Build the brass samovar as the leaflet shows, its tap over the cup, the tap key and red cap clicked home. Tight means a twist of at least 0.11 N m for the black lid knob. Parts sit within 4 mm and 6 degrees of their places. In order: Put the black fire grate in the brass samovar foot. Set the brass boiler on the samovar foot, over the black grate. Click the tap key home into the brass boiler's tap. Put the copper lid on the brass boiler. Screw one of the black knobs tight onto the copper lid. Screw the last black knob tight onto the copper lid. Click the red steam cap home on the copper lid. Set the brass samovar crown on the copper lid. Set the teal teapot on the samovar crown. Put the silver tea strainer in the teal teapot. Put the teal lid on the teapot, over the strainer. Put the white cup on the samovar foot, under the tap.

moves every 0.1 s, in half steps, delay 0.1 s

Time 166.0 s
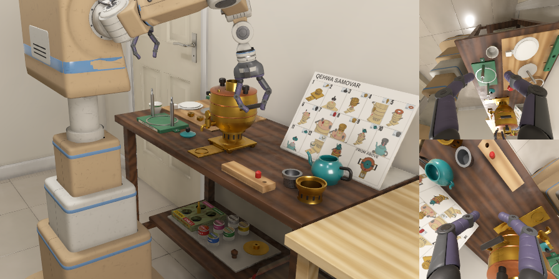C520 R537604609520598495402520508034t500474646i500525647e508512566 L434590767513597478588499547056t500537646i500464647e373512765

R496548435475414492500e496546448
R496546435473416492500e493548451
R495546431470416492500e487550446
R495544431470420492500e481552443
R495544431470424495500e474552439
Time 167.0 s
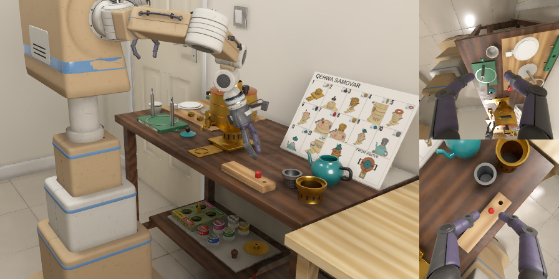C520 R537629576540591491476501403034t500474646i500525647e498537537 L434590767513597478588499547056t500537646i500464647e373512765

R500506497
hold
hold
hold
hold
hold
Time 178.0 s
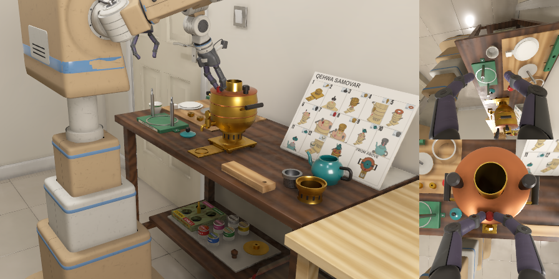C520 R510596647531591527558504418010t500487645i500514645e508508585 L433591767513597478588499547056t500537646i500464647e374512764

R498496496
hold
hold
hold
Rt500518492i500474487
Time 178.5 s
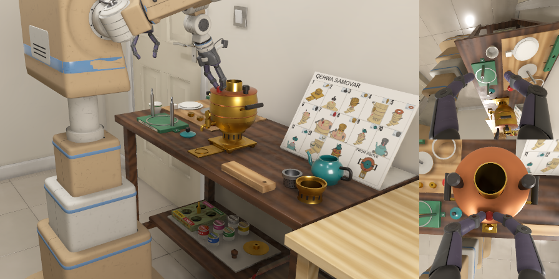C520 R510595647531591527558504418012t500486645i500514646e508508584 L434590767513597478588499547056t500537646i500464647e373512765

Rt500506498i500490497
Rt500499500i500501500
Rt500497500i500503500
Rt500496500i500505500
Rt500482500i500518500
Rt500471500i500528500
Rt500465500i500535500
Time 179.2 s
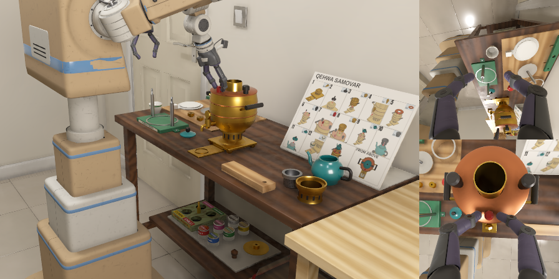C520 R510595646531591526558504418047t500467646i500531646e508508584 L434591767513597478588499547056t500537646i500464647e373512765

Rt500473500i500528500
Rt500485500
hold
Ri500503500
hold
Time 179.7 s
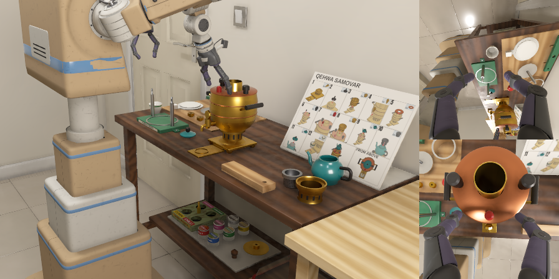C520 R510595647531591526558504418101t500441646i500558647e508508584 L434591767513597478588499547056t500537646i500464647e373512765

hold
hold
R497494497
R497492497
R498486496
R498480496
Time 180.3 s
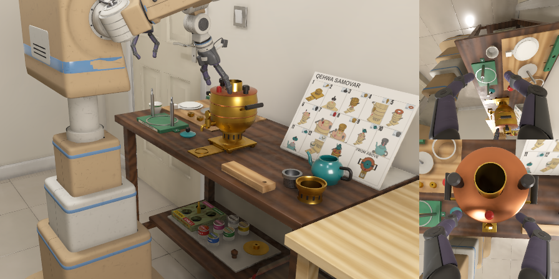C520 R510594646531591526558504418102t500440646i500559647e508507584 L434591767513597478588499547056t500537646i500464647e373512765

R496470496
R495464493
R508462485500502500500
R528460477500504500500
R556468464499508499500
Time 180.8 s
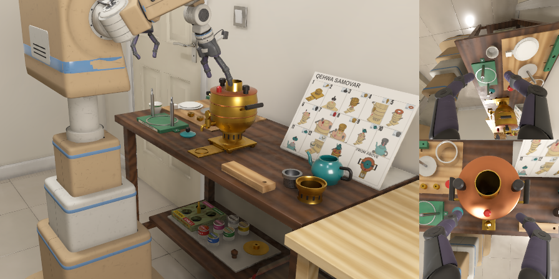C520 R512585644531591526557504418102t500440646i500559647e506503578 L434591767513597478588499547056t500537646i500464647e373512765

R577482453499512499500
R584496441499514499500e500518443
R585506434499516499500
R582516429499516499500
R575524425499516499500
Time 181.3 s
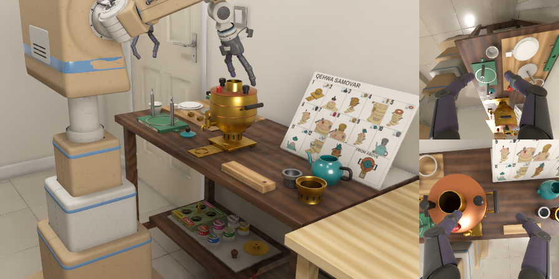C520 R531585631534592522547503412102t500440646i500559647e506507566 L434591767513597478588499547056t500537646i500464647e373512765

R572530419498518496500
R565532418498518496500
R559536416498518496500
R553538416498518496500e491530462
R550542414498518496500e489536461
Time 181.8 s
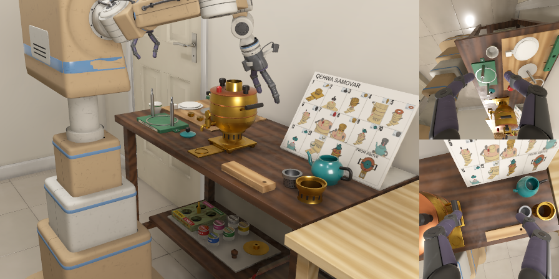C520 R550595607538591514532501405102t500440646i500559647e503519549 L434590767513597478588499547056t500537646i500464647e373512765

R546542412500518497500e486542458
R540544410500518497500
R537546410498518496500
R534548410500518494500
R530550409500518494500
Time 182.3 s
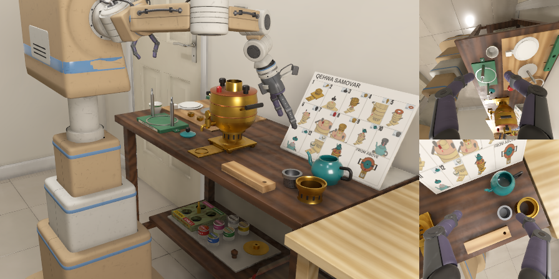C520 R560606586542591508518500402102t500440646i500559647e500527541 L434590767513597478588499547056t500537646i500464647e373512765

R526548408500516494500
R524550407500516494500
R522550412500514494500
R521546422500512497500
R518542435500510497500
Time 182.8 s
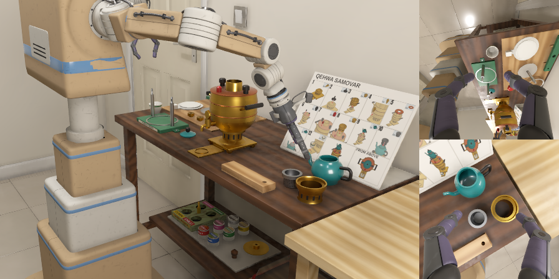C520 R568620563546589502504500400102t500440646i500559647e495534533 L434590766513597478588499547056t500537646i500464647e373512765

R514536448500508497500
R509530468
R505522483500502497500
R501512493
hold
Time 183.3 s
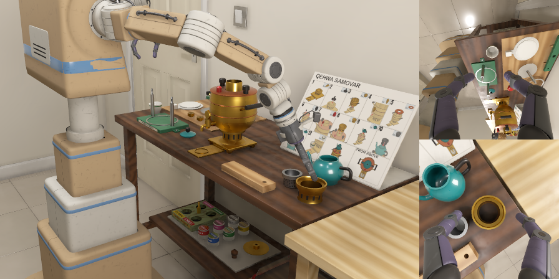C520 R571629552547588500499500400102t500440646i500559647e495537534 L434590766513597478588499547056t500537646i500464647e373512765

hold
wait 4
R495494503
hold
hold
R497496500
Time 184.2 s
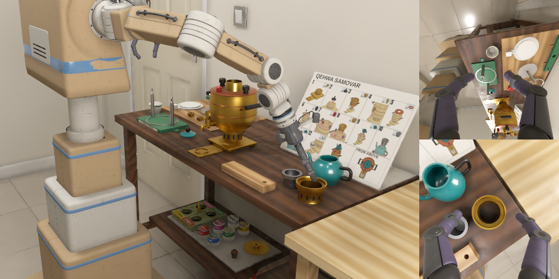C520 R571629553547588500499500400102t500440646i500559647e495537534 L434590766513597478588499547056t500537646i500464647e373512765

hold
R499498501
R499508501
R501520501
R504528501500502500500e514518520
R503532500e512522519
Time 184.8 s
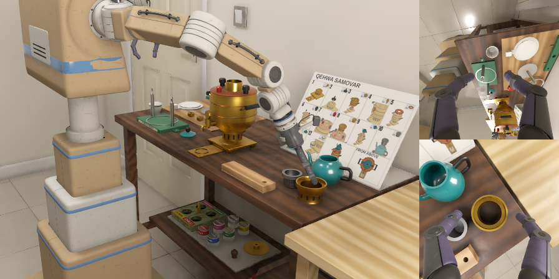C520 R571633553547588499499500400102t500440646i500559647e496537535 L434590766513597478588499547056t500537646i500464647e373512765

R503530500
R503524500
R500516500
R497508500
R499502501
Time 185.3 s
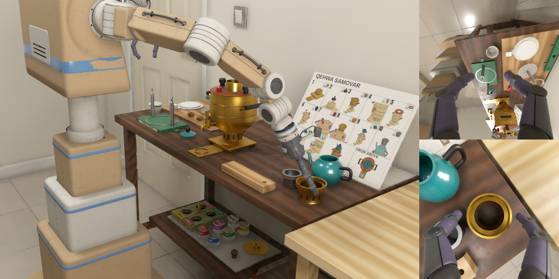C520 R573640553547588499498500400102t500440646i500559647e499542539 L434590766513597478588499547056t500537646i500464647e373512765

hold
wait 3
Rt500507500i500495500
hold
Rt500505500i500495500
Ri500495500
